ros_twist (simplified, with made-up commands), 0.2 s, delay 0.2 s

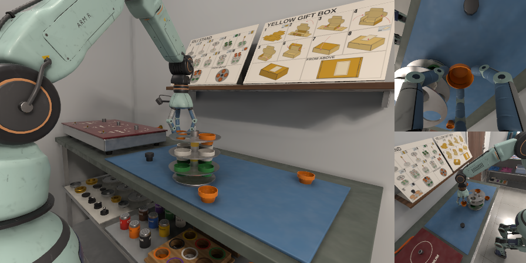R 492 169 153, 1 1 -100, 100 6 1, 49, tips 0 -33 146, 28 16 146, -28 16 147. Base. Camera -63 -448 291, 72 68 -17, 69 -72 2

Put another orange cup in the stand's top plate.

twist: {linear: {x: -0.092, y: -0.129, z: 0.085}, angular: {x: 0.00, y: 0.00, z: 0.05}}
gripper: {position: 0.035}
thumb: {thumb_x: 0.000, thumb_y: 0.000, thumb_z: 0.000}
index: {index_x: 0.000, index_y: 0.000, index_z: 0.000}
middle: {middle_x: 0.000, middle_y: 0.000, middle_z: 0.000}
cmd_vel: {linear: {x: 0.000, y: 0.000}, angular: {z: 0.00}}
